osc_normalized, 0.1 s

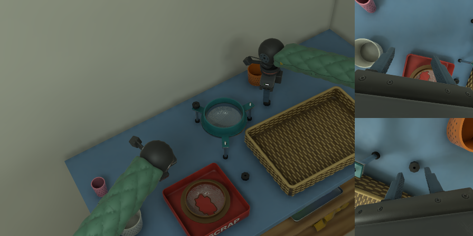R 980 -387 61, -1 0 -100, 70 -71 -1, 45. L 825 138 169, 41 -6 -91, 5 -99 9, 80. Camera 108 327 1288, 59 -24 -77, -47 -88 -9

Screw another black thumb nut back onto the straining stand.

[-0.001, -0.003, -0.009, 0.000, 0.001, 0.013, 0.18, 0.002, -0.002, -0.002, 0.000, 0.000, 0.000, -0.45]
